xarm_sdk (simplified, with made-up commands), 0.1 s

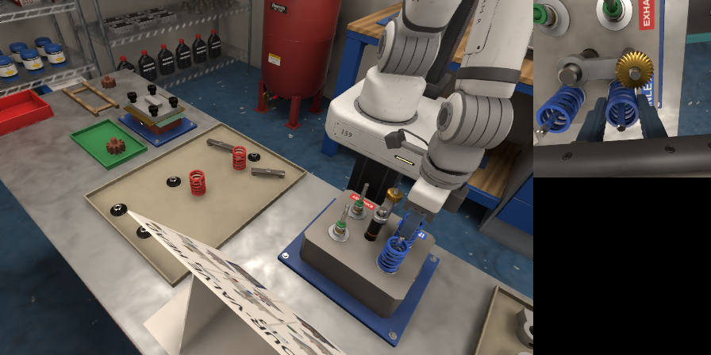R 377 201 131, 0 1 -100, -100 1 0, 35. Base. Camera 841 207 570, -59 -44 -68, -64 77 6
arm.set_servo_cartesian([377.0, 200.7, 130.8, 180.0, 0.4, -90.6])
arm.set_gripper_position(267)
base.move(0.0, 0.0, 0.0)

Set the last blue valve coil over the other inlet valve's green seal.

arm.set_servo_cartesian([377.1, 200.7, 130.6, 180.0, 0.4, -90.6])
arm.set_gripper_position(352)
